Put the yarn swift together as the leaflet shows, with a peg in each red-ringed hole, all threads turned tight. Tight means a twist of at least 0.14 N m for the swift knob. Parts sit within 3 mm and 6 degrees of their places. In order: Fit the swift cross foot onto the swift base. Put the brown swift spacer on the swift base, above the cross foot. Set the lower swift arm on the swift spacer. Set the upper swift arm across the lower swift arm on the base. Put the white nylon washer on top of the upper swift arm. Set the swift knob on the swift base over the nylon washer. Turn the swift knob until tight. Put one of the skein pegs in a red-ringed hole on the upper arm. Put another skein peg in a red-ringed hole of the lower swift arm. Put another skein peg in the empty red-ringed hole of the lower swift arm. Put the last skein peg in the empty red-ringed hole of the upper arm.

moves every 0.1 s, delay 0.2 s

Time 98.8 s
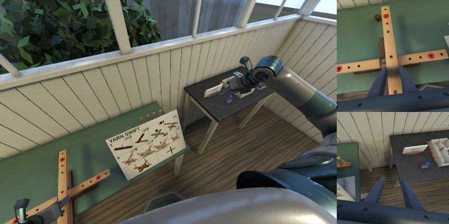C550 R581615380491587549598500518050e647586295 L373677260475586544587500550035e391615145 E484550

L492510494e521513500
L497515498e518514502
L500516499e513511503
L500512499e508507502
L500506499e504503501
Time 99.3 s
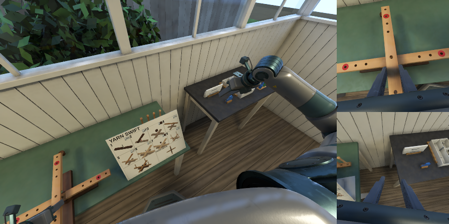C550 R581615380491587549598500518050e647586295 L366681256474586543586500550035e399619144 E484550

Le501501500
hold
hold
hold
hold
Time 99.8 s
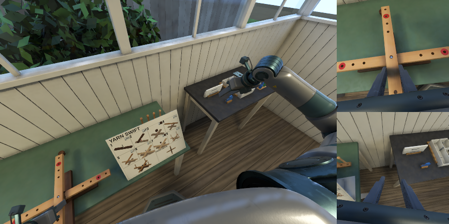C550 R581615380491587549598500518050e647586295 L366683256474586543586501550035e399619144 E484550

hold
L499499499
hold
hold
L500500499
L500501499501501500500
L500503499
L500505499
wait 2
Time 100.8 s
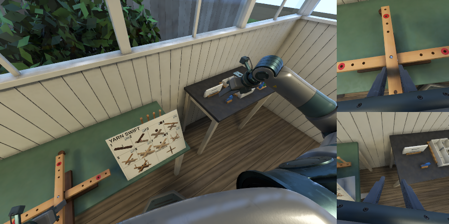C550 R581615380491587549598500518050e647586295 L366684256475586544587500550035e399619144 E484550

hold
L500503499500499500500
L500506499
L500509499
L500510499
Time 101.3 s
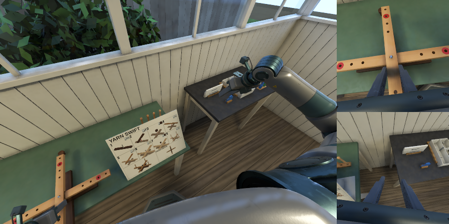C550 R581615380491587549598500518050e647586295 L366685256475586544587500550035e400619144 E484550

hold
L500504499
hold
hold
L500501499500500499515
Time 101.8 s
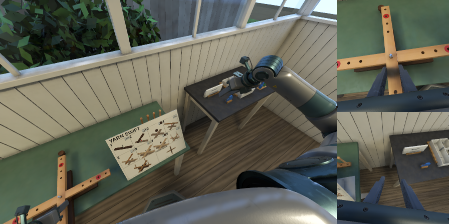C550 R581615380491587549598500518050e647586295 L366688256474586543586500550035e401621145 E484550

hold
hold
hold
L500497499
L500489499
L500477500500501500500
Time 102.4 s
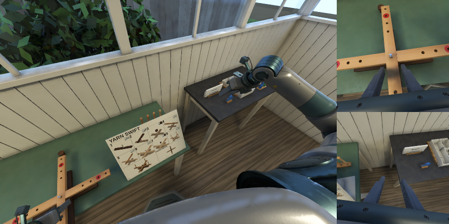C550 R581615380491587549598500518050e647586295 L366688256475587543586499550050e401621145 E484550

L501464510500507500500
L502455522500514500500
L505457540500520500500e436478525
L507465555500523500500e429483541
L511477564500524500500e431490555
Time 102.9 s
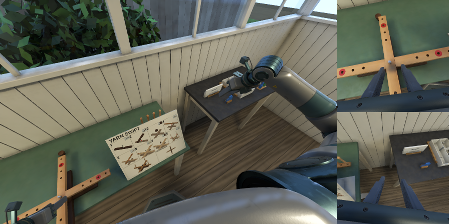C550 R581615380491587549598500518050e646586295 L367677261479587545590500543050e394617145 E484550

L514485569500524500500e437496563
L518492569500524500500
L521496569500523500500
L524501567500522500500
L527505567501522499500
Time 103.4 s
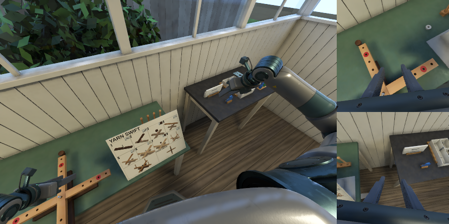C550 R581615380491587549598500518050e647586295 L372669287494587549599500511050e368614166 E484550

L530509565501522499500
L533511564501522499500
L537514562501522499500
L540516561501522499500
L543518558501522500500
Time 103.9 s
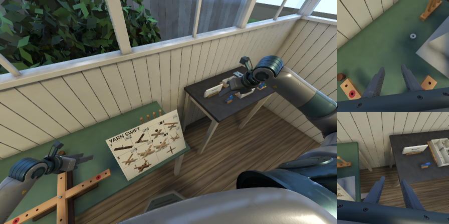C550 R581615379492587549598499518050e647586294 L385673316511587548597500477050e360622201 E484550

L545520555500521500500
L548523551500521500500
L549525548500521500500
L551527544501520500500
L552530539501519500500
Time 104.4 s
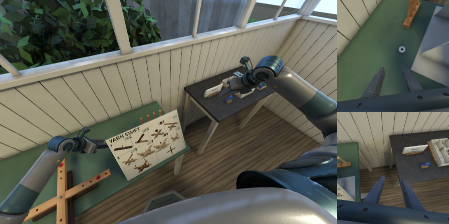C550 R581615379491587549598500518050e647586294 L403682339525587542586500449050e367631227 E484550

L548533531501517500500e533516544
L542534523501515500500
L528525514501510500500
hold
L504504501500502500500
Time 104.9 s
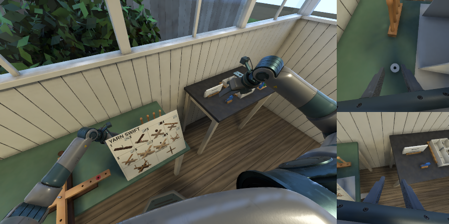C550 R581615379491587549598500518050e647586294 L421694351534587536573500431050e377636242 E484550

hold
hold
hold
L500507499
L499514499
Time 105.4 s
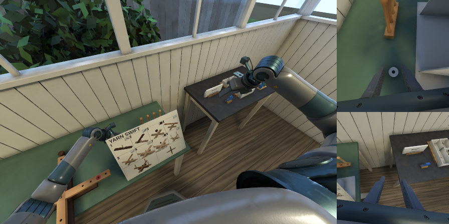C550 R581615379491587549598500518050e647586294 L423697352535587535570500429050e380637245 E484550

L499515498
L499509499501499500500
hold
hold
hold
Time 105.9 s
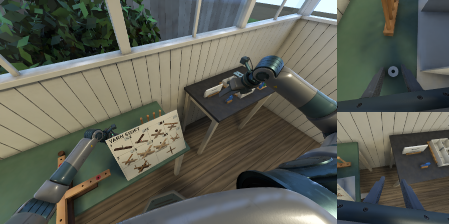C550 R581615379491587549598500518050e647586294 L423701352535587535571500429050e381638245 E484550

L499499499500500500460
L499499499500500500460
L499499499500500500460
L499499499500500500490
L500499499500500500490
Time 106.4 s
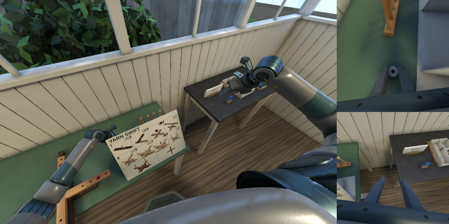C550 R581615379491587549598500518050e647586294 L423701352535587535571500430029e381638245 E484550

L500499499500500500490
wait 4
L499490499
L497481497
L485473487500495500500
L472472475500490499500
L461476461500487499500
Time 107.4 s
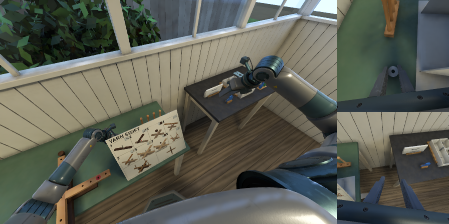C550 R581615379491587549598500518050e647586294 L422696351534587536572500430029e379637244 E484550

L455480453500486499500
L454483447500488500500e472486441
L455485445500489500500
L457486443500490500500
L458486443500490500500
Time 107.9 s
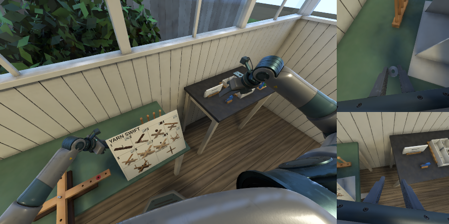C550 R581615379491587549598500518050e647586294 L407689336528587541582500443029e370633227 E484550

L460486442500491500500
L460486441500491500500
L461486440499492500500
L462486440499492500500
L465487444500493500500
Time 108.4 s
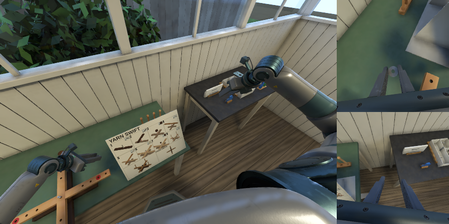C550 R581615379491587549598500518050e647586294 L390683312522586545589500455029e359621201 E484550

L467489447500493500500e482441454
L470490451500494500500e485442460
L473490453500494500500e495454459
L474491454500494500500e511476455
L474493453499493500500e521488451
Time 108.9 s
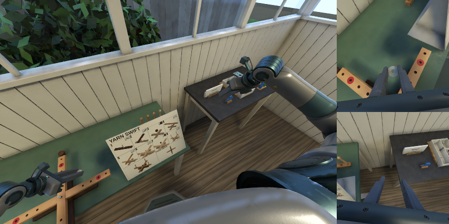C550 R581615379491587549598500518050e647586294 L374678289518586547594500465029e350595177 E484550

L473496452499492501500e524490452
L479499462499494501500e519493465
Le511496480
L495500491
L498500498
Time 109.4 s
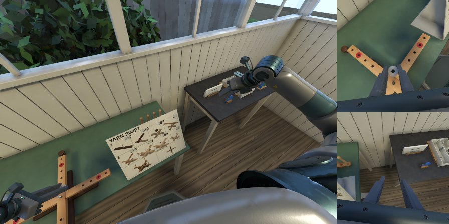C550 R581615380491587549598500518050e647586295 L365676273513587548596500473029e357590160 E484550

hold
hold
hold
hold
L502500499
